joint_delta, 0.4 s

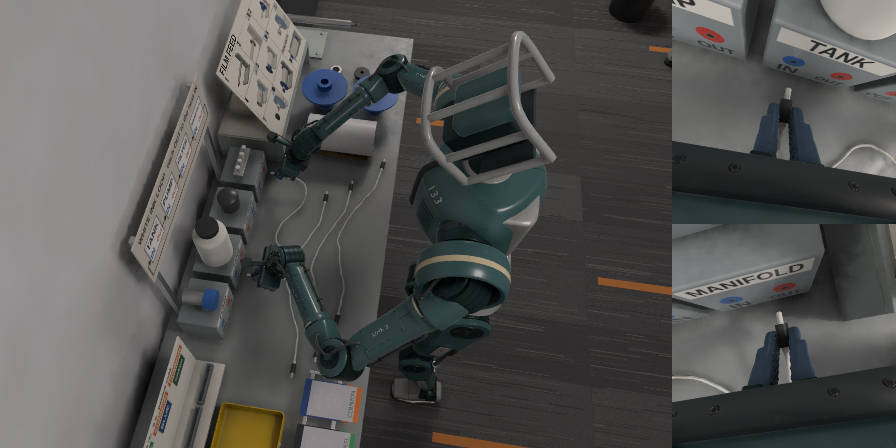R joints 53 44 -79 89 39 -59 -124, 545 -240 59, 45 -3 -89, -1 -100 4, 12. L joints 49 28 -77 89 28 -62 -110, 537 97 57, 51 -9 -86, 2 -99 11, 12. Torso joints 501. Base. Camera 212 713 1532, 8 -48 -87, -99 -16 0

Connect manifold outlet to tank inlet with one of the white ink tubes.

R501498498491505509486488 L501498499486506519485488 B500500500
